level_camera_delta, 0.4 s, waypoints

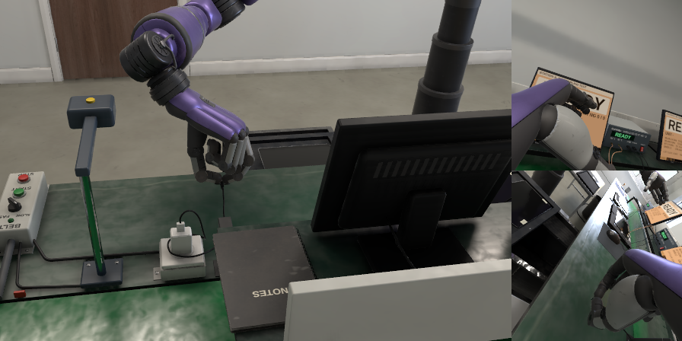R -67 733 1019, 1 97 -25, 100 0 4, 0, tips 29 80 194, 31 105 197, 11 79 110, -18 74 98, -39 73 89. L 847 467 1035, -76 39 -53, -37 41 83, 168, tips 26 18 216, 37 -182 218, 7 -183 219, -22 -184 213, -49 -181 180. Camera 780, 2 56 83, 100 -3 0

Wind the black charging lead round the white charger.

R455484506496531495500t504521488i504477488m500500500r500502499l501500500 L500500500500500500500
